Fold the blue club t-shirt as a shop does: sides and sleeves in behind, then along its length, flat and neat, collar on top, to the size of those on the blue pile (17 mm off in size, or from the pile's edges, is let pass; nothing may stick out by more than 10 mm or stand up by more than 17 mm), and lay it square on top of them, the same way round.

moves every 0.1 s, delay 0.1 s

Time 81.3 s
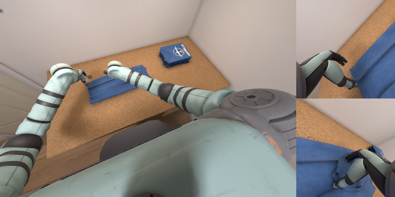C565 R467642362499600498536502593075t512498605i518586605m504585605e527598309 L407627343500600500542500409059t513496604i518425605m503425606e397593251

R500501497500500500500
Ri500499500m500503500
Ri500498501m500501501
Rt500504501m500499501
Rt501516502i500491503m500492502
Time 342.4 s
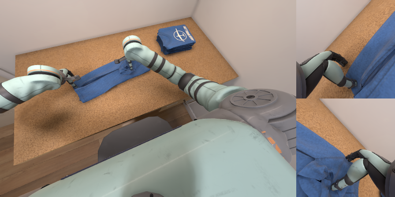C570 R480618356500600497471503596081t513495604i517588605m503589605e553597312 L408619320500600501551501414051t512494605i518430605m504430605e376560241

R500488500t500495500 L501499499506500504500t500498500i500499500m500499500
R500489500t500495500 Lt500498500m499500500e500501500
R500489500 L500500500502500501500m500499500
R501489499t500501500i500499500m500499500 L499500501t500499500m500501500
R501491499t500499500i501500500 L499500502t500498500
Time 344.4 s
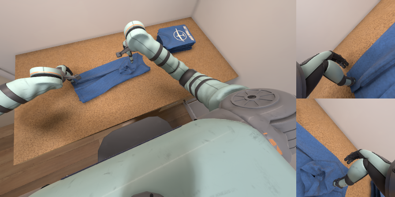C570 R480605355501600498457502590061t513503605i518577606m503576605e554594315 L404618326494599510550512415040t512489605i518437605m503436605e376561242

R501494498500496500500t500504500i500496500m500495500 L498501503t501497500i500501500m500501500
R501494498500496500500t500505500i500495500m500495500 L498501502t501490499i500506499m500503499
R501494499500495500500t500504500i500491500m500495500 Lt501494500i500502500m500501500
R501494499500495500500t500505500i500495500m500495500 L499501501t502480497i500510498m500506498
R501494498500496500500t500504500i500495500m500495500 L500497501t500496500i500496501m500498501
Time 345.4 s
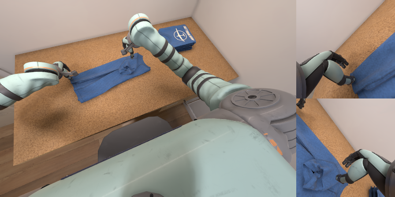C570 R482600353500600499443501582032t513516605i517560606m503560605e557592317 L403614328494599511550513415036t513485605i518436606m503436605e376559242

R501497499501499500500t500505500 L501484500e499490503
Rt500505499i500496499m500499500 L500485500e499492502
Rt501512497i500492498m500496499 L501489499
Rt500501500i500501500m500500501 L501494499
Rm500501500
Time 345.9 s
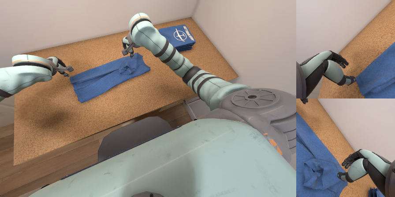C570 R482599353500600500442500581018t513524604i517553605m503556605e558592317 L403607328493599511550513415038t513486605i518436606m503435605e375554242

hold
hold
R500499499
R499501500499501500500t500501500 L501498499
R497503500499502500500t500503500i500498500
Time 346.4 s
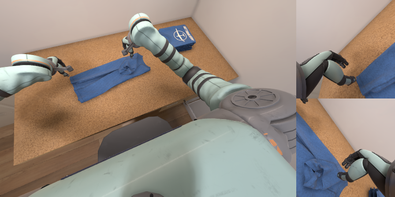C570 R481600353500600500442500581022t513522604i517557605m503557605e558592317 L403606328493599511550513415038t513486605i518436606m503435605e375554242

R495506500499504500500t501508498i500495498m500498499
R493510501498506499500t500502500i500499500m500499500
R492513502497507499500t501509497i500494498m500497499
R492514502497507499500t499499501i500501501m500499501
R492514501498507499500t500504499i500498500m500499500
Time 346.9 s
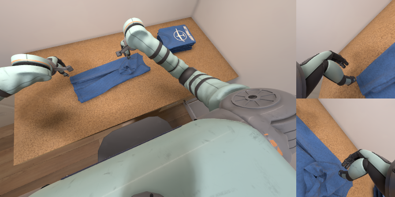C570 R478606354501600495450505587011t513530603i517552604m503555604e553593316 L403606328493599511550513415038t513486605i518436606m503435605e375554242

R493514501498508499500t501512496i500493498m500496499
R495515500497508499500t500498501i500500501m500499500
R497515500497508498500t500504499i500497499m500498499
R498514500497508498500t499494503i500502502m500499501
R498512500498507499500t500498501i500499500m500500501
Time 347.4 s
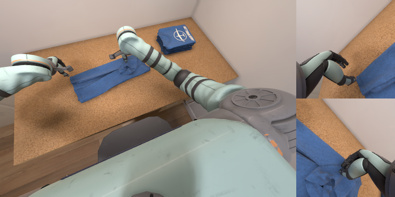C570 R474615355503599489464511593005t513533603i517549604m503552604e548595314 L403606328494599511550513415038t513486605i518436606m503435605e375554242

R499510500499505500500t501513495i500491497m500495499
R501507500499504500500t504528485i499480490m500490495
R501504499499503500500t504526485m500490495
R501501498500501500500t504517491i499487494m501495498
R501500496502500500500t503503499i499495498m501500500
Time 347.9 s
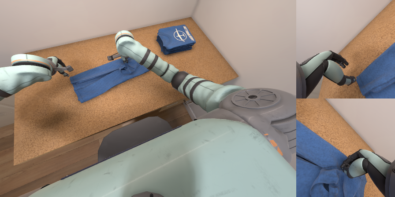C570 R474619355503599487472514595000t512543599i518544603m503546602e545596312 L403606328493599511550513415038t513486605i518436606m503435605e375554242

R502500495503500501500t501486505i500507502m500507503
R502500495503500501500t500483505i499509502
R502500495503500501500t501481504i499511502m500509503
R502501496t500485502i499512502m500509502
R502501496501500500500t500487501i499512502m500510502
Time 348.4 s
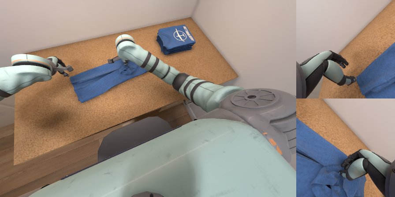C570 R474619353502600492472508596013t513526604i518551604m504552604e547598312 L403606328494599511550513415038t513486605i518436606m503435605e375554243

R502502496501500500500t500488500i499513501m500511502e505500501
R502502497501500500500t500490500i500513501m500511502e505500501
R503502497501500500500t500491499i500514500m500512501
R503502497t500491499i500514500m500513501
R503502497500500500500i500514500m500513501
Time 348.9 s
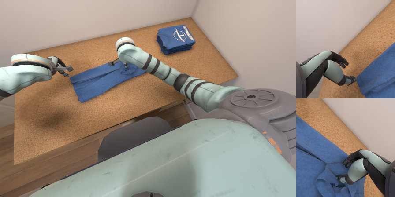C570 R474619352501600495473506596036t513513604i517562605m504561605e548598311 L403606328494599511550513415038t513486605i518436606m503435605e375554243

R502502497t501490499i500515499m500515500
R502502497500500500500i501513499m500513500
R503502497t500489499i501516498m500517499
R503502497500500500500t500491500i501513499m500514500
R502502497t500490500i501513499m500515500
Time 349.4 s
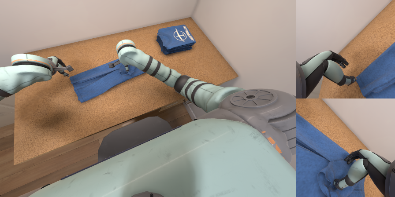C570 R475619350501600496473505596064t513501603i517579604m504576604e549599310 L403606328494599511550513415038t513486605i518436606m503435605e375554243

R502501497500500500500t500493500m500512500
R502502497t500494500i501507499m500512500
R502502497500499500500t500495500i500505499m499510499
R502501497t500496500
R502501497i500502500m500508500
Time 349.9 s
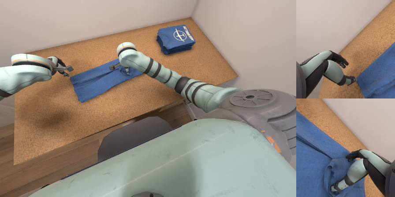C570 R475619348501600497472503596081t513491603i518590603m503587604e550600309 L403606328494599511550513415038t513486605i518436606m503435605e375554243

R502501497t500497499m500508500
R503501497t500498499i500500501m500506500
R502501498i500498501m500504500
Rt499500500i500496502m500502501
Rt500506502m500500501
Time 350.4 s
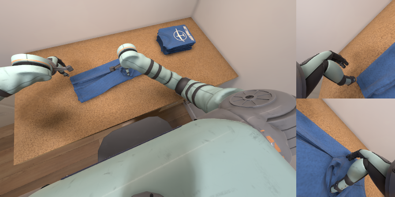C570 R476619347501600497472503596081t513490603i518591604m503592604e550601308 L403606328494599511550513415038t513486605i518436606m503435605e375554243

Rt500516503i500492502m500494501
Rt501524503i500487504m500491502
R502502499499500500500t501526501i500484504m500488502
Rt501515500i500489502m500491501
Rt500503499i500496501m500495500
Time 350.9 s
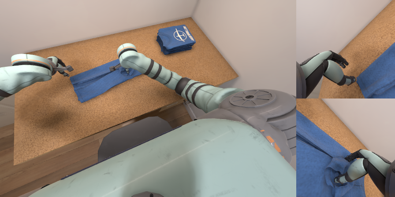C570 R476619347500600498472502596059t513512606i518581607m503586606e550601308 L403606328494599511550513415038t513486605i518436606m503435605e375554243

Rt500508497i500491499m500484499
Rt500505498i500488499m500485500
Rt500503499i500489499m500488500
Rt500498500i500494499m500495500
R502501498t500497500
R502496498
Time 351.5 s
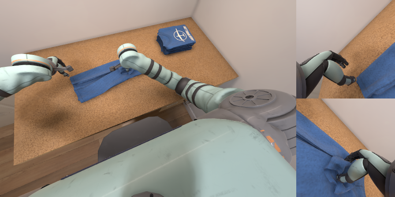C570 R476619347500600498472502596044t513517604i518573606m504574605e550601308 L403606328494599511550513415038t513486605i518436606m503435605e375554243

R501492499i500498500
R501489499
R501487499
R501486499m500499500
R501488499t500499500
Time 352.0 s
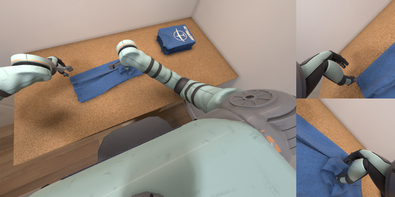C570 R476615346500600497472503596044t513515604i517571605m504571605e549601307 L403606328494599511550513415038t513486605i518436606m503435605e375554242

R502492500t500493501i500504500m500504500
R503496501500498500500t500494500i500501500m500501500
R505496501501496500500t500488500i500506500m500506500
R507495502501496500500t500495500i500501500m500501500
R509494504500494500500t500491500i500506500m500506500
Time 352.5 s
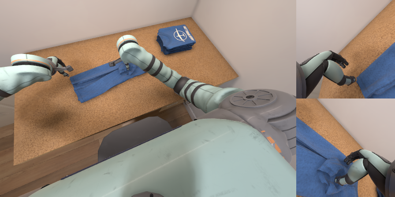C570 R477611347501600497469503595053t513508605i518574605m504573605e549600308 L403606328494599511550513415038t513486605i518436606m503435605e375554242

R511492505500493501500t500496500i500502500m500503500e516493509
R512491505501493501500t500495500i500504500m500505500
R512491504501492500500t500499500i500501500m500501500
R512491504500492500500
R512492505500492500500t500502500i500498500m500498500
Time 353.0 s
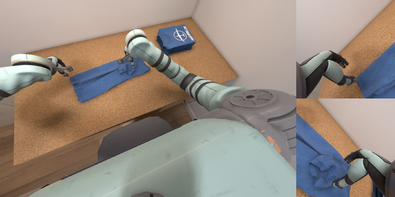C570 R482608349500600498457502590067t513499605i518579606m503579605e557598312 L403606328494599511550513415038t513486605i518436606m503435605e375554242

R511492505501492501500t500506500i500496500m500498500
R512491505501492501500t500499500i500501500m500499500
R512491505500492500500t500501500i501500500
R510492504500493500500t500511500i500492500m500495500
R508493503500494500500t500501500i500498500m500497500
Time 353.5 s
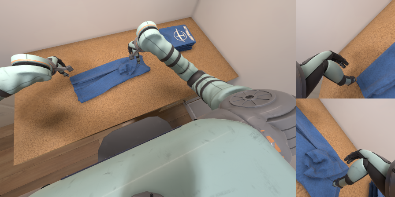C570 R489604353500600499443501582064t513501605i518578606m503578605e565594314 L403606328494599511550513415038t513486605i518436606m503435605e375554242

R507495502500496500500t500504500i500497500m500497500
R505496501500497501500t500497499i500501500m500499500
Rm499500500
Rm500501500
R501499500t500499500
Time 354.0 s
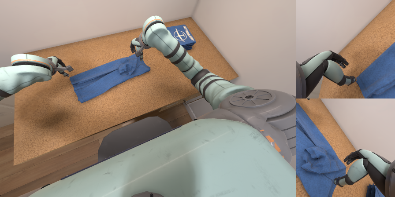C570 R492602354499600499437500578055t513506605i518574606m503574605e568593315 L403606328494599511550513415038t513486605i518436606m503435605e375554242

hold
hold
L503498500
R500499499t500501500i500501500 L507498500
R500500500i500500499m500499500 L514497501
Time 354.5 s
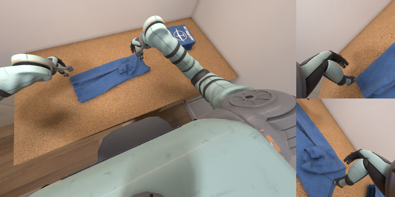C570 R492602354499600499437500578057t513504604i518574606m503575605e568593315 L404606328494599511550513415038t513486605i518436606m503435605e375554243

R500501501i500499500m500498500 L520497503t500499500i500501500m500501500
R500502501501501500500t500505500i500498500 L525497504499500500500
R500503502t500502500m500498500 L531497505
R500504502500501500500t500505500i500496500 L535498505499500499500t500499500m500501500
R500505502500501500500t499500500i500499500m500498500 L537498506i500501500
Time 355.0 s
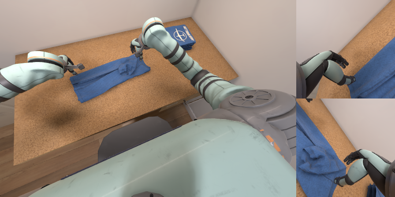C570 R491603355499600500438500579053t513508604i518572605m503573605e568594314 L415606330493599510550512415036t513485605i518437606m503436605e379557251

R500505502t500499500 L537499506499500499500t500495499i500504499m500502499e519505527
R499506502500501500500t500499500i500499500m500498500 L535501505498500499500t500498500i500502500m500502500
R499507502500502500500i500499500 L532502504498500499500t500494499i500504499
R500507501501502500500t500502500i500498500m500498500 L529504504499500499500t500500501i500500501
R499507500t500506500i500497500 L526506503499500499500t500496500i500503500m500502500
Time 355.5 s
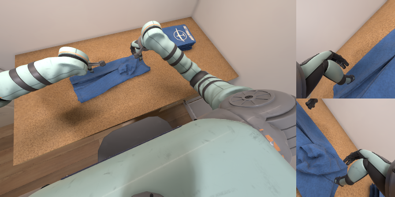C570 R491608357500600500440500580050t513508604i518570605m504570605e567595313 L434606333495600507551508414030t513481604i518440605m503438605e389561264

R499508501500501501500t500502500i500498500m500498500 L523506503499500499500t500501500i500499500m500501500
R500509501t500505500i500496500m500497500 L520507503499500499500m500501500
R500509500501502500500t500501500i500499500m500498500 L517509502498500499500t500501500i500499500m500501500
R500509500 L513511501498500499500
R500509500500501500500i500499500 L510511501499500499500t500499500i500501500m500501500
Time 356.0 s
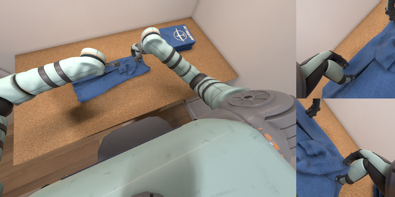C570 R490613358499600500442499582042t513513605i518566605m504567605e567597311 L447611336497600504551505414028t513481604i518440605m503440605e398565271

R500509499500501500500i500499500m500499500 L507511500499500499500t500495499i500503499m500502499
R500508499 L504510499t500499500i500501500m500501500
R499505499 L503508499500500499500t500496500i500503500m500501500
R499503499500501500500 L501506499500500499500t501490498i500506499m500503500
R500502499 L500503499t500502500i500499500m500500501
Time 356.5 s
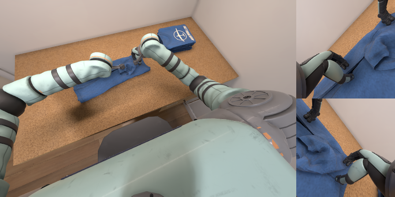C570 R490618358499600501443499582041t513512605i518566605m504566605e568598309 L450618336498600502551503414024t513478604i517442605m503442605e402569272

R500501499t500499500i500501500m500501500 L500501499t499506501m500498501
Ri500502500 L500501499t499509501m500498500
Rt500497500i500504500m500503500 Lt499508501i500496501m500496500
Rt500496500i500505500m500504500 L500500499499500500500t499508501i500496501m500495500
R499500500500501500500 Lt499509501i500495500m500495500
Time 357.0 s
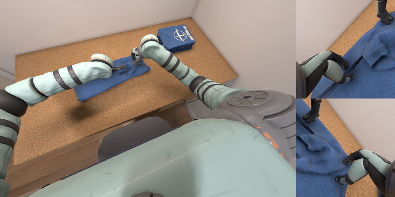C570 R490619358499600501444499583043t512512604i518567605m504567605e567599309 L450619337499600502551502414025t513479604i517442605m503441605e402570272

Rt501492500i500507500m500507500 Lt500511500i500494500m500494500
R499500500t501494500i500505500m500505500 Lt500509500
Rt501489500i500509500m500509500 Lt500511500i501493500m500494500
R500500500500501500500t501492500i500506499m500506500 L500500498t500510500i501493500m500494500
R500500500t501488499i500509499m500510500 Lt500511500i501492500m500493500
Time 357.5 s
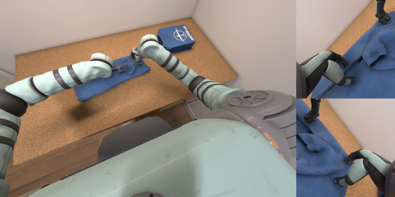C570 R490619359499600501445499583056t513506605i518575606m504574605e567599309 L450619336499600501551502414039t512487604i518435605m503434605e402570272

R500500500t501490499i500507499m500508500 L501500498500500499500t500510500i500493500m500494501
R500500500t500488498i500509499m500511499 Lt500510499i500494499m500495500
R499500500t500491498 Lt501510499i500494499m500494500
Rt500490498i500506499m500509499
R500499500m500507499 Lt501507500i500495500m500495500
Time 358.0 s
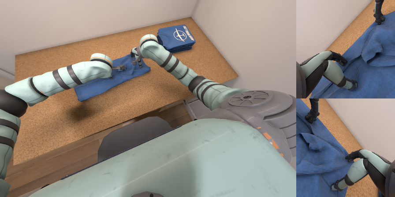C570 R490619359499600501446499584079t513494604i518586604m504585605e567599309 L451619336500600501551501414058t512497604i518426605m503427605e402570272

R500499500500501500500t500494498i500504499m500508500 L500500498t500504500m500496500
Ri500501500m500505500 Lt500494501i499506501m500501500
R500499500i500498501m499503500 Lt500483501i499513501m500506500
Rt500500499i500496501m499501500 Lt501473499i499520500m500510500
Rt500502500i500497501m500500501 Lt501471497i500518498m500510499
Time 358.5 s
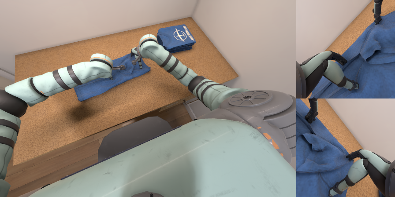C570 R489619359499600501446499584081t513485601i518591603m503594604e566599309 L451619336500600501551501414060t513498605i517427605m504424605e402570272

R499499500t500505502m500498501 Lt501481497m500509499
Rt500505503m500497501 Li500508499m500509500
Rm500497500 Lt500499500i500504500m500507500
Rm500497500 Lt499503501i500502501m500505501
Rt500503501m500496501 Lm500504500
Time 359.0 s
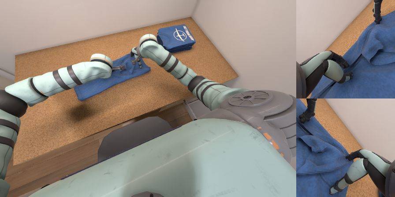C570 R489619360499600501446499584081t513488603i518588604m503592605e566599309 L451619336500600501551501414019t514473603i517445604m504438604e402570272

Rt500503501 Lt499503501
Rm500496501 Lm500503500
Lt500503501m500503500
Rm500495501
Lt500501500i500501500m500503500
Rt500503501 L500499499t500496499i500504499m500504499
Rm500495501 L499499500500500501500t500494499i500505499m500504499
L499499500t500495499
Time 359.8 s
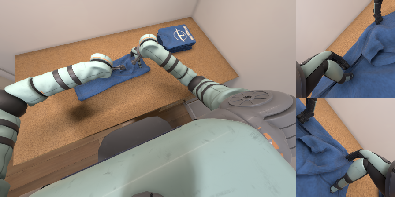C570 R489619360499600501446499584081t513491604i518588604m503590605e566599309 L451619336499600501551501414016t513475603i517448604m504444605e402570272

Rm501495500 Lt500498500i500502500e500496501
L500498499t500501500i500498500m500500501
Lt499505501i500494501m500498501
Rt499501500 Lt499510501i500489501m500493501
Rm500498501 Lt499507501i500493501m500497500
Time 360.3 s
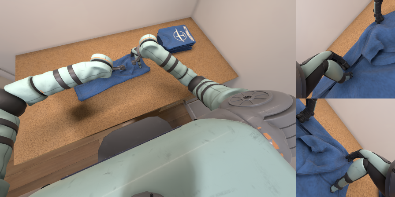C570 R489620360499600501446499584081t513491604i518588604m504587605e566599309 L450619336499600501551502414016t513474603i517447605m504444605e402569272

L501499499500500499500t500511501i501490500m500492500
Rm500499501 Lt500507501i501495500m500496500
Lt500512500i501490500m500490500
Rt500501500 L500499498t500507500i500494500m500494500
Rm500499500 Lt500512500i500492500m500490500
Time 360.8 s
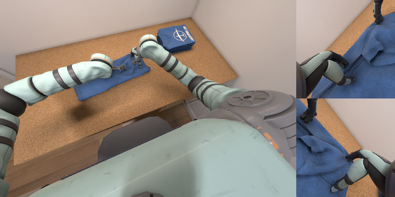C570 R489619360499600501446499584081t512491603i518588604m504587606e566599309 L451619336499600501551501414040t512487604i518434605m504434605e402569272

Lt500508500i500498500m500494500
Rm499500500 Lt501511499i500496500m500490500
L501499499
L501499498t501510499i500495500m500491500
Rt501502500m500501500 Lt500508499i500495500m500493499
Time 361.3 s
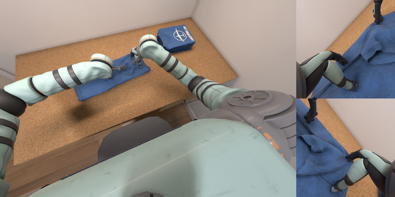C570 R489620360499600501446499584081t512491603i518588604m503587605e566599309 L451619336499600501551501414061t513499604i518428605m503423605e402569272

hold
Rt501502500 Lt500502500m500499500
Rt500502500 Lt500492502i499505501m500502501
Rt500502500 Lt500480502i499512500m500507501
Rt500502500m500501500 Lt501470499i499518499m500511500
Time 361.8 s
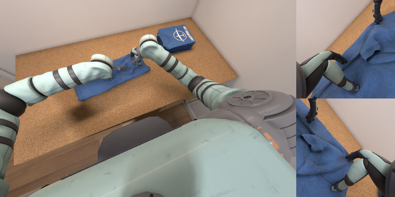C570 R489620360499600501446499584081t513493603i518588604m503588605e566599309 L451619336499600501551501414066t513501604i518427606m503419605e402569272

Lt501469496i500518497m500511499
Lt501480496m500510499
Rm500501500 Lt500491498i500508499m500511500
Lt500501500
Lt499504501i500501501
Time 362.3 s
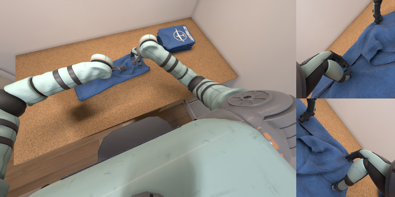C570 R489620360499600501446499584081t513494603i518588604m503588605e566599309 L451619336499600501551501414016t514470602i517448603m503435604e402569272

Li500500501m500503500
Rm500502500 Lt499504501
hold
Lt500503501
hold
Lt500502501i500499501
Lt500502501
hold
Lm500501500
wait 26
Rt501501500
hold
hold
hold
hold
hold
hold
Rt500501500
hold
hold
hold
hold
Rt499500500
hold
hold
hold
hold
hold
hold
hold
hold
hold
hold
hold
hold
R500498500 L500498499t500502500i500499500
